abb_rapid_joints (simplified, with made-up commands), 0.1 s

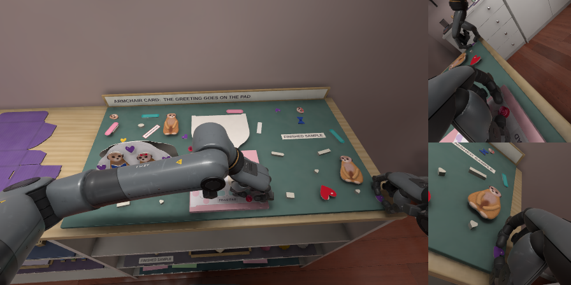R joints -47 55 19 132 42 -49 25, 367 -459 11, 0 0 -100, 99 -12 0, 5, tips 17 30 107, 25 60 109, 6 44 66, -13 41 59. L joints 42 34 -63 124 59 -65 -8, 368 -98 30, 0 0 -100, 6 100 0, 8, tips 17 -29 108, 25 -63 109, 6 -45 72, -13 -40 64. Torso joints 655. Base. Camera 126 0 555, 63 0 -77, -1 -100 0
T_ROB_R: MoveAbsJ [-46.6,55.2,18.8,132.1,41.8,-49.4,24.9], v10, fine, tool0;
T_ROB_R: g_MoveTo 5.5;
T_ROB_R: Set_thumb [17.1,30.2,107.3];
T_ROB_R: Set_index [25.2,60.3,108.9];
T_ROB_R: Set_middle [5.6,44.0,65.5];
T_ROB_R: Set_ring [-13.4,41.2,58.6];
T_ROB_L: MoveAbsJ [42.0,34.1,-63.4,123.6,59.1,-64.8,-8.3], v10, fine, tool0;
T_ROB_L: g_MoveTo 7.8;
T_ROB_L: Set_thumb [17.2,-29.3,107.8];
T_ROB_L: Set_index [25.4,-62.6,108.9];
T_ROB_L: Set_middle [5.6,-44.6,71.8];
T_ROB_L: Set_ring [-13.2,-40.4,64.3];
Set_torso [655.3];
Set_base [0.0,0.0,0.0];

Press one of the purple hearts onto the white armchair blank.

T_ROB_R: MoveAbsJ [-46.5,55.2,18.6,131.9,41.7,-49.3,24.8], v20, fine, tool0;
T_ROB_R: g_MoveTo 0.0;
T_ROB_R: Set_thumb [17.5,33.9,106.2];
T_ROB_R: Set_index [24.2,56.7,107.6];
T_ROB_R: Set_middle [5.6,44.0,65.4];
T_ROB_R: Set_ring [-13.2,41.3,58.6];
T_ROB_L: MoveAbsJ [42.0,34.0,-63.4,123.5,59.1,-64.8,-8.3], v10, fine, tool0;
T_ROB_L: g_MoveTo 6.7;
T_ROB_L: Set_thumb [17.2,-30.2,107.9];
T_ROB_L: Set_index [25.2,-62.7,108.7];
T_ROB_L: Set_middle [5.6,-44.4,73.6];
T_ROB_L: Set_ring [-13.2,-40.2,66.1];
